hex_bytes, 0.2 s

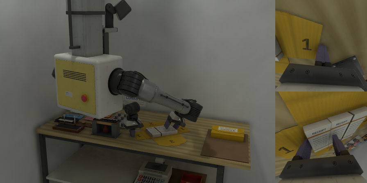R 222 738 1754, -45 88 14, -82 -35 -45, 64. L -28 760 1675, 0 100 0, -93 0 -37, 0. Base. Camera 772, 0 27 96, 100 -1 0

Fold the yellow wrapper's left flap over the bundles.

7D37BF776800800800536800800800800800800FFF800800800
